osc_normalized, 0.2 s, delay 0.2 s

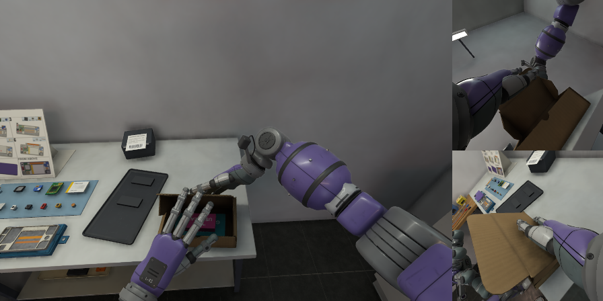R 485 33 90, -79 35 -50, 61 59 -53, 50, tips 69 87 86, 35 146 93, 6 157 97, -23 148 93. L 433 83 99, 85 -22 -47, -37 39 -84, 48, tips 69 -87 87, 34 -144 96, 6 -157 97, -23 -148 93. Base. Camera 190 0 549, 76 0 -65, 0 -100 0

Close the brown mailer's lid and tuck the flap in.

[-0.006, 0.000, 0.001, 0.000, 0.000, 0.000, -0.04, 0.000, 0.000, 0.000, 0.000, 0.000, 0.000, 0.000, 0.000, 0.000, 0.000, 0.000, 0.000, 0.022, 0.001, -0.053, 0.000, -0.067, -0.001, -0.01, 0.000, 0.000, 0.000, 0.000, 0.000, 0.000, 0.000, 0.001, 0.006, 0.000, 0.000, 0.000, 0.000, 0.000, 0.000]
